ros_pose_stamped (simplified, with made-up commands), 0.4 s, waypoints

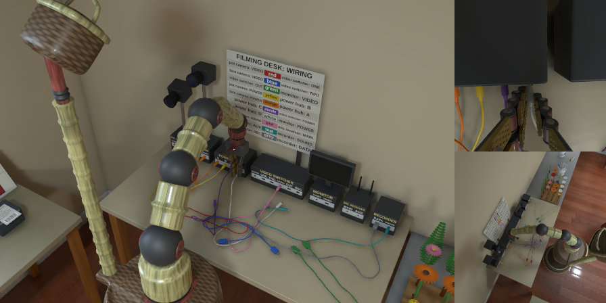R 726 151 916, 0 0 -100, 0 -100 0, 11. Base. Camera -595 -626 2271, 66 41 -63, 52 -85 -1
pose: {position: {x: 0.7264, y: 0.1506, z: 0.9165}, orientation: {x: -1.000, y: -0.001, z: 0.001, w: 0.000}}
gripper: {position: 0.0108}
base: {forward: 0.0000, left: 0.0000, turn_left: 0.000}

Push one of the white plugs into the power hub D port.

pose: {position: {x: 0.7361, y: 0.1502, z: 0.9166}, orientation: {x: -1.000, y: -0.001, z: 0.001, w: 0.000}}
gripper: {position: 0.0000}
